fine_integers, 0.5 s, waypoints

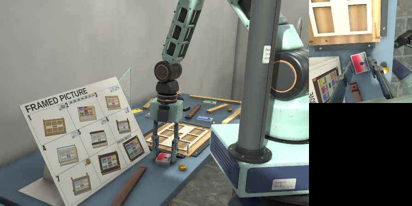R 327 242 27, -1 1 -100, -42 -91 0, 46. Base. Camera -696 421 516, 95 -13 -29, -13 -99 2
32711,24233,2724,-30603,6783,157,4591,0,0,0

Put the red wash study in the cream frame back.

32812,24185,3775,-30678,6753,88,3558,0,0,0
